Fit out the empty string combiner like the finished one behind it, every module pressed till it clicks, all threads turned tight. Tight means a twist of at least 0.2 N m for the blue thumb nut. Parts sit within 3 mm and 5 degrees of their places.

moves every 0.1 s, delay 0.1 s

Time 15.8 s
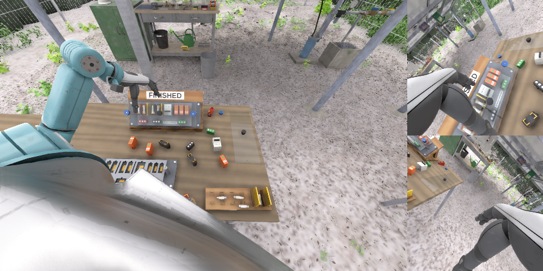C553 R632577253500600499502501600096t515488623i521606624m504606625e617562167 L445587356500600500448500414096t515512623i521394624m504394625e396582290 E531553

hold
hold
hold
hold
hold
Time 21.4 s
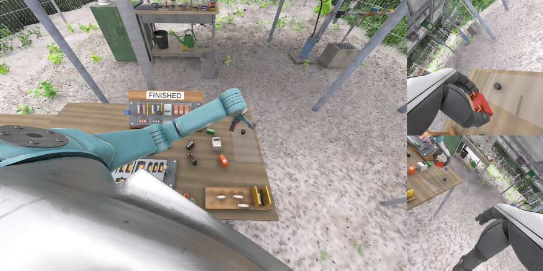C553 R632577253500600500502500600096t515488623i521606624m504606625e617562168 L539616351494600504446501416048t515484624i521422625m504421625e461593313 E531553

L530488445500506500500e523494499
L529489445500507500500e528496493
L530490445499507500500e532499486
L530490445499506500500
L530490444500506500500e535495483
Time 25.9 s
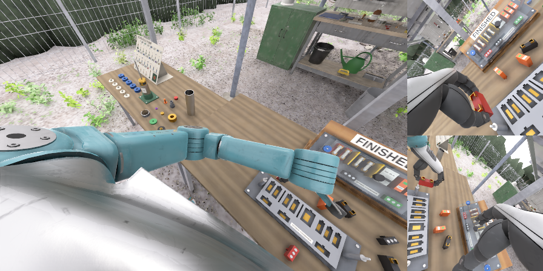C553 R632577253500600500502500600096t515488623i521606624m504606625e617562168 L570610292495600505428500431047t515484624i521422625m504421625e493583305 E531553

L501548496e496497507
L500547498e496502501
L500538499e495508496
L500525499e497508495
L500515499
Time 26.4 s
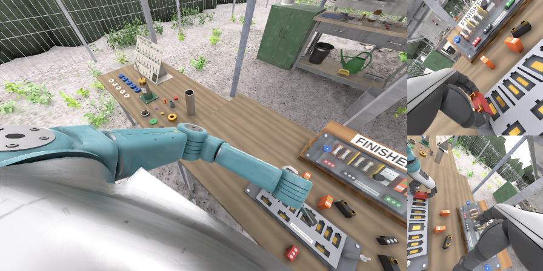C553 R632577253500600500502500600096t515488623i521606624m504606625e617562168 L571632291495600505429500430047t515484624i521422625m504421625e491583306 E531553

L500506500
hold
L500500500500499500500
hold
hold
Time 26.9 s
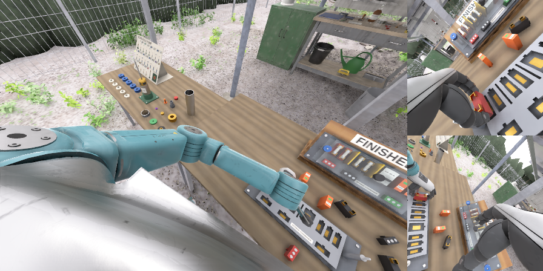C553 R632577253500600500502500600096t515488623i521606624m504606625e617562168 L571635291495600505429500430047t515484624i521422625m504421625e490585305 E531553

hold
hold
L501499500
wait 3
L500500499500501500500t501465490i500523495
L499501498500502500500
L499503499
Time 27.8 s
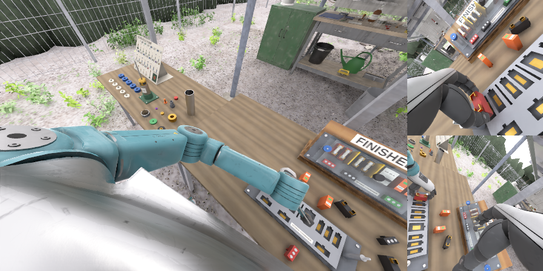C553 R632577253500600500502500600096t515488623i521606624m504606625e617562168 L571634290495600505429500430047t515484624i521422625m504421625e490585305 E531553

L499505500
L500506500
L500506500
hold
L500503500
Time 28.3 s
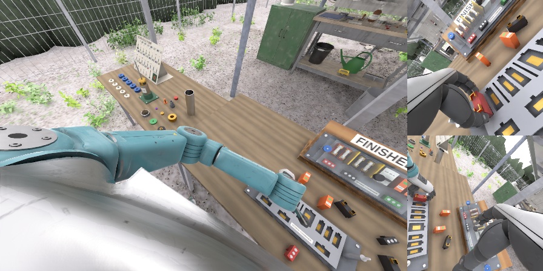C553 R632577253500600500502500600096t515488623i521606624m504606625e617562168 L571637290495600505428500431048t514484624i521422625m504421625e490586305 E531553

L500503500500500500500
hold
Lt504460487i499527494m500516496
L500505500t505455484i499530492m500518495
L500507500t505455483
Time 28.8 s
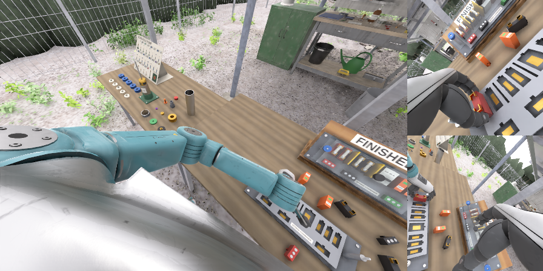C553 R632577253500600500502500600096t515488623i521606624m504606625e617562169 L571637290496600506428501431047t514484624i521422625m504421625e490586305 E531553

L500510500
L499512501t505456484i499529492
L499512501t504457485i499527492m500516496
L499513501t504459487i500526493m501515497
L498513501t504460488i500525494m501513497
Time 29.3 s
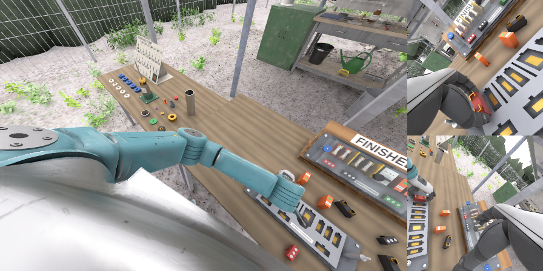C553 R632577253500600500502500600096t515488623i521606624m504606625e617562169 L572638290496600506428502431047t514485624i520423625m503423624e490586304 E531553

Lt504461488i500524494
Lt504461489i500523495
hold
L498511501
L498505501
L498499501
L498494501t503462490m500512498
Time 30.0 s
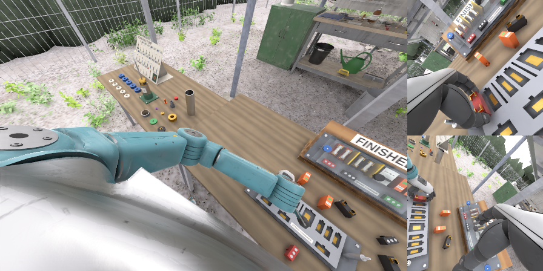C553 R632577253500600500502500600096t515488623i521606624m504606625e617562169 L571638290496600506428501431047t515486624i521423625m504423624e490586304 E531553

L499491501t503463490
L500491500
L500494500t503464490i499523494
L500497500t502465491i499522495
hold
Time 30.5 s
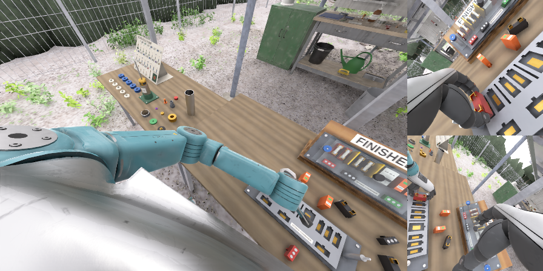C553 R632577253500600500502500600096t515488623i521606624m504606625e617562168 L571634290495600505428500431048t515485624i521423625m504422625e490586305 E531553

hold
L500500501498500499500
L500501502497500498500e497499504
L500503501e497499503
L500505500t503464490i499523495m501513496e499500500
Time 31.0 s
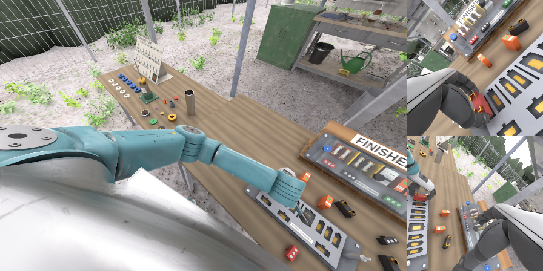C553 R632577253500600500502500600096t515488623i521606624m504606625e617562168 L571635290497600503428500431048t515485624i521423625m504422625e489585306 E531553

L500507500
L500506500
L500504500
hold
hold
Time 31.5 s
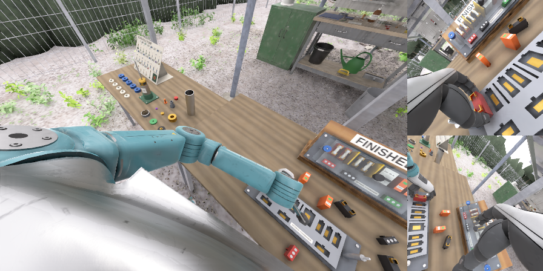C553 R632577253500600500502500600096t515488623i521606624m504606625e617562169 L571637290497600503428500431048t515485624i520423625m504423625e489586306 E531553

L499504500t503461489i500524494m500514496
L499507501t504459487i500525493
L499509501m500515496
L499510501m500514496
L499512501
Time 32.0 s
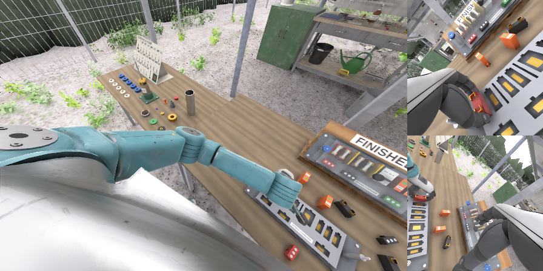C553 R632577253500600500502500600096t515488623i521606624m504606625e617562169 L571638291498600503428501431047t515486624i521424625m504423625e489586306 E531553

L499513501t504457486i499525493
Lt504456485i499526493
Lt504454485i500527493
Lt505453484m501514497
hold
Lt504455485i499526493m501513497
L498512501
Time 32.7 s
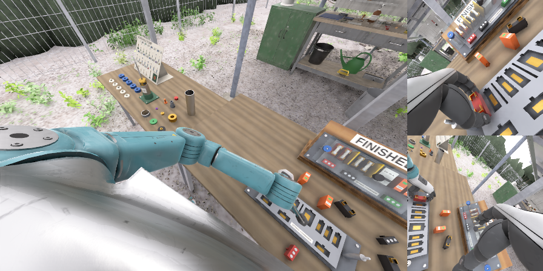C553 R632577253500600500502500600096t515488623i521606624m504606625e617562169 L572638290498600503428501431047t515487624i520424625m504424624e489587305 E531553

Lt504457487i500524494m500513498
L498514502
L498515502
L498515501
L498515500499500501500t504460488i499523494m501512497
Lt504461489i499522495
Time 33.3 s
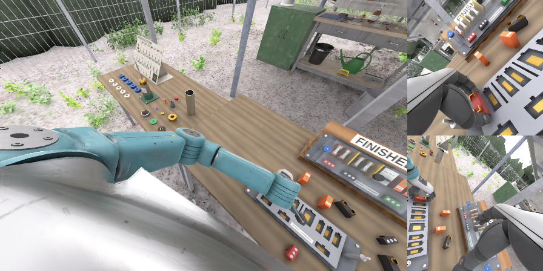C553 R632577253500600500502500600096t515488623i521606624m504606625e618562169 L572639291498600503428501431047t515486624i521424625m504424625e489587305 E531553

Lt504462489
Lt504460488i500523494
Lt504458487i500524494
Lt505457487i500525494m500513497 E498500
E482501
E453504
E419506
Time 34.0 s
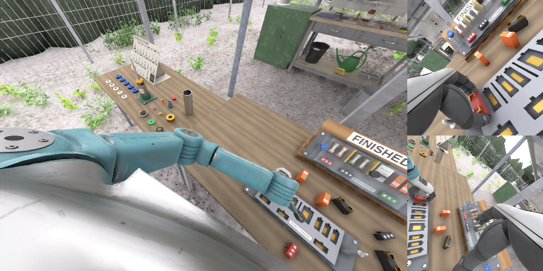C553 R631577258500600500498500600096t515488623i521606624m504606625e620562173 L570639293498600503431500428047t514486624i520424625m503424624e486587304 E529553

E390508
E373509
E372510
E388509
E418506
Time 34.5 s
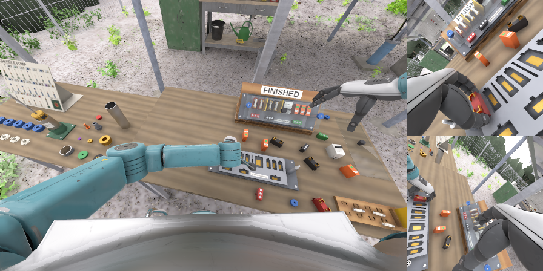C556 R593576328500600500442500581096t515488623i521606624m504606625e632561251 L522638322497600501484500401047t514486624i520424625m503424624e447586284 E495556

hold
hold
hold
hold
hold
hold
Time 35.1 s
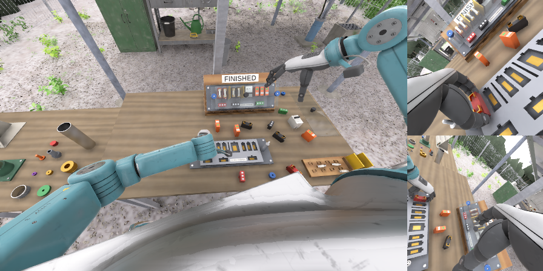C557 R569576345500600500425500567096t515488623i521606624m504606625e624561279 L502638324497600500506500400047t514486624i520424625m503424624e437586271 E482557

hold
R507512500500501500500t500504501i500496501m500496500 L499507498t503473494i500515497m501508498
R515526499500502500500t500510501i500490501m500490500 L499501498t500495500i500503500m500502500
R523541497500503500500t500508501i500488501m500488500 L499501499t500501500i500499500m499500500
R528551494500504500500t500506500i500495500m500495500 L499500499t500502500m500499500
R530556493500504500500t500505500i500497500m500495500 L499494499t500501500i500499500m500498500
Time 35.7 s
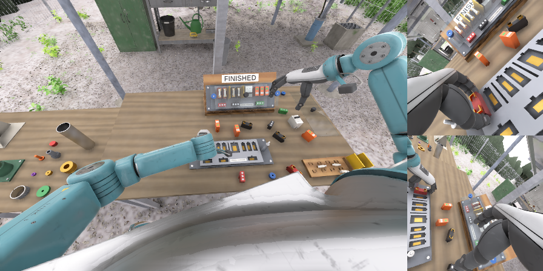C557 R576589344500600500428500569083t515497624i521594626m504596625e622570273 L502638323496600499506500400051t514488624i520422625m503422625e437586270 E482557

R530557494500504499500t500515501i500492501m500495500 L497486498t500502500i500499500m500498500
R528559494500504499500t500502500i500499500m500498500 L486474495t500506500i500494500m500494500e482491505
R525558494500504499500t500512500i500493500m500496500 L472465491500502500500t500507500i500490500m500491500
R519552496500503499500t500495499i500503499m500501500 L458463487500503500500t501504500i501493500m501494500
R513543497500503499500m500501500 L447465483500503500500t501501500
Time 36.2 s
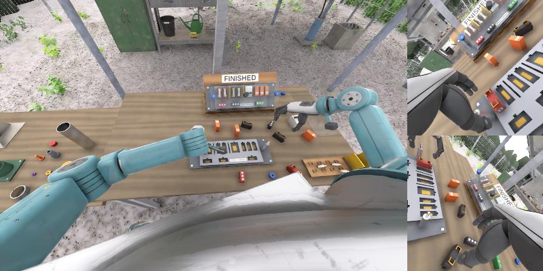C557 R591619341500600500433500574066t515508625i521588626m504591625e616584257 L494626321496600500504500400066t514494624i520413625m503414625e429583271 E482557

R508531498500502500500 L442469481500503499500e440484482
R504520499t500497500 L440471480500504499500t500499500e439480477
R501509501 L439473480499504500500
L438475480499504500500
L438476480499504500500
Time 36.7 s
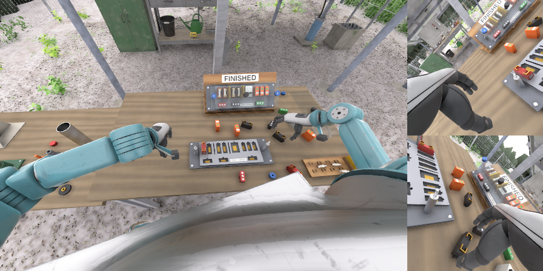C557 R594631340500600500434500575076t515501624i521592625m504592625e613588253 L463610310498600500497500400066t515494624i521412625m504413625e399574261 E482557

L438476480500504500500e449467448
L438477480500504500500e455462442
L438478480500504500500
L438479479499503500500
L438479479499503499500
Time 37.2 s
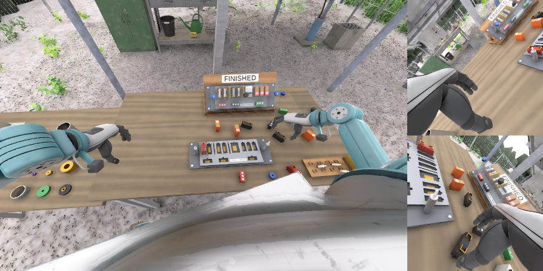C557 R594631341500600500434500575076t515501624i521592625m504592625e613588254 L430598300498600501490500401066t515494624i521412625m504413625e374557232 E482557

L438479480500504499500
L437480480500504500500
L437480480500503500500
L439481480500503499500
L446483482499503499500
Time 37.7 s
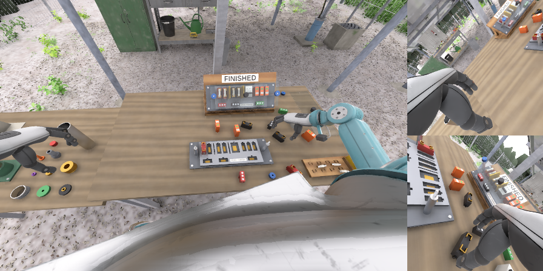C557 R594631341500600500434500575076t515501624i521592625m504592625e613588254 L397587289499600501484501401066t515494624i521412625m504413625e370537198 E482557

L456486485499503500500
L470491490500503500500
L481495494
L491498497
hold
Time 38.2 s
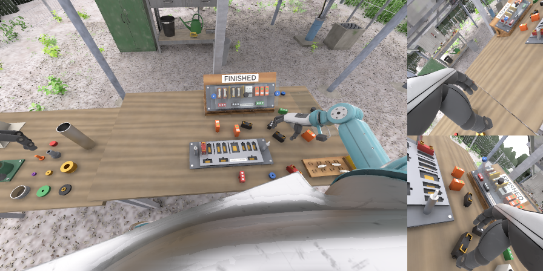C557 R594631341500600500434500575076t515501624i521592625m504592625e613588254 L380581283500600501479501402066t515494624i521412625m504413625e373530188 E482557

L500500500
hold
R500502500t500503500i500496500m500497500
R501508500t500509500i500491500m500492500
R501515500t500512500i500487500m500488500
R501517500t500512500i500487500m500488500
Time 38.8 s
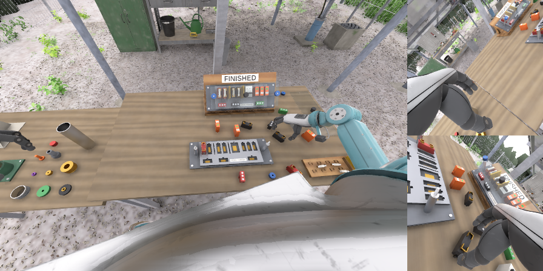C557 R594633340500600500434500575064t515507624i521586625m504587625e613588254 L379581283500600501479501402066t515494624i521412625m504413625e373530188 E482557

R501517500t500511500i500493500m500489500
R500512500t500503500i500495500m500495500
R500509499t500504500m500499500
R501508500t500508499i500494499
Rt501510499i500494499m500498499
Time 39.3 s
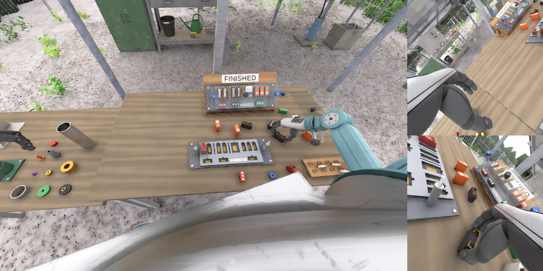C557 R595639341500600500434500575050t515512625i521578625m504578626e611590254 L379581283500600501479501402066t515494624i521412625m504413625e373530188 E482557

Rt500511499i500493499m500497499
Rt500512499i500492499m500496499
hold
Rt501514498i499491499
R500500499
R500495499t501516498i499490499m500495499
R497488499500497500500t501517498i500488499
R487480498500486500500
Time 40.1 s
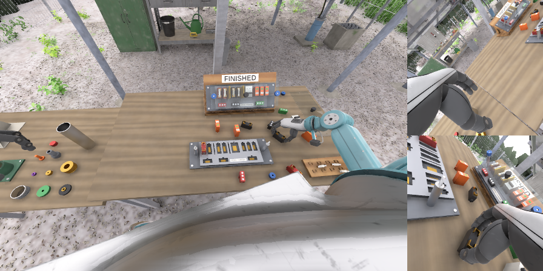C557 R595639340500600500434500575049t515514624i521578625m504578625e611590253 L379581283500600501479501402066t515494624i521412625m504413625e373530188 E482557

R474477495500474500500t501519497i500487498m500494499
R462481493500464500500
R455488491500458500500t501521496i499486497
R453494490500455500500
R452497489500454501500t502523496i499485497m500493498
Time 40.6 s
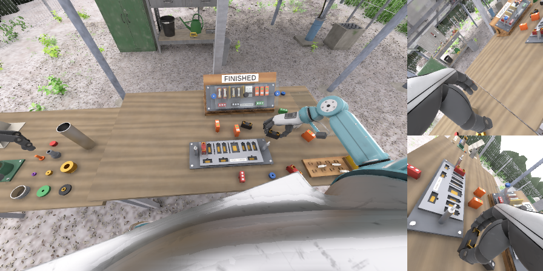C557 R580630337501600500406500535048t515514624i521577625m504578625e615585263 L379581283500600501479501402066t515494624i521412625m504413625e373530188 E482557

R452499489499454501500e482503541
R452499490499454500500t502525495i500483497m500492498
R451500490500454500500
R451500490500455501500t502527494i499482496m501491498e466503542
R451500490500455501500e467495544
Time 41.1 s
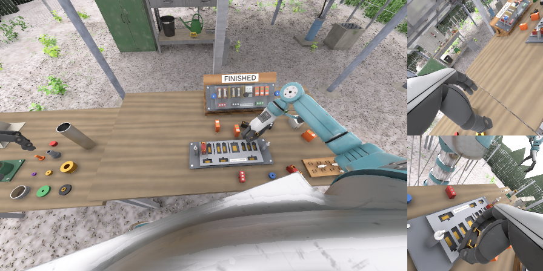C557 R554629332501600500412501453048t515514624i521577625m504578625e605585284 L379581283500600501479501402066t515494624i521412625m504413625e373530188 E482557

R452500490500455500500t502529494i499481496e466487546
R452501490500455500500e461484545
R454502490500456500500t502531493i500479496m500490498e456483541
R460504491500461500500t503532492i500479495e457483534
R468506492500469500500e462484526
